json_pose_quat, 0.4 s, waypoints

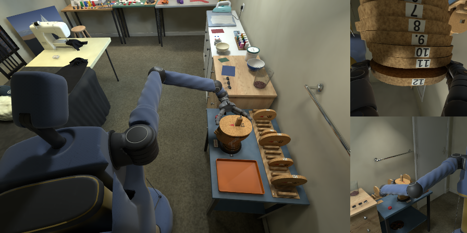R 274 -788 220, -99 13 3, -13 -99 1, 152, tips 0 -102 170, 15 96 173, -15 104 170. Base. Camera -281 -339 1060, 63 -9 -77, -20 -98 -5
{"arm": {"position": [0.274, -0.788, 0.220], "rotation": [0.043, -0.696, 0.046, 0.715], "gripper": 0.152, "thumb": [0.000, -0.102, 0.170], "index": [0.015, 0.096, 0.173], "middle": [-0.015, 0.104, 0.170]}, "base": [0.000, 0.000, 0.000]}

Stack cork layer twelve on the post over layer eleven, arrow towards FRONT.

{"arm": {"position": [0.284, -0.790, 0.221], "rotation": [0.045, -0.697, 0.044, 0.715], "thumb": [0.000, -0.111, 0.164], "index": [0.015, 0.115, 0.161], "middle": [-0.015, 0.111, 0.164]}}
